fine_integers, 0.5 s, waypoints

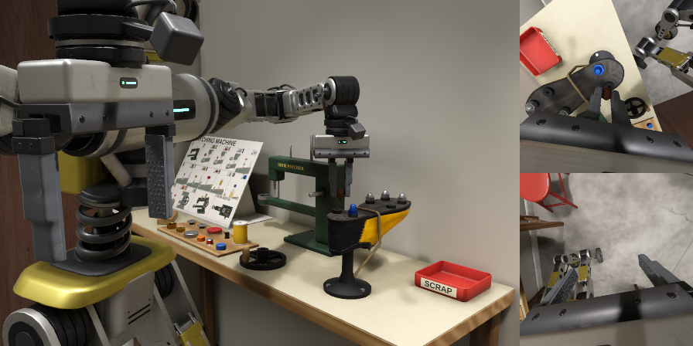R 301 -354 327, 0 0 -100, 0 -100 0, 110. L 292 328 218, 0 0 -100, -92 -40 0, 17. Base. Camera 561 -628 426, -42 89 -17, 90 43 -1
30124,-35419,32723,-31414,-7,-17,11000,29224,32827,21807,-26253,17165,-22,1748,0,0,0

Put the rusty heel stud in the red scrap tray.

30159,-35398,32715,-31416,-7,-9,11000,40254,37921,23735,-26196,17329,-35,0,-17,0,1
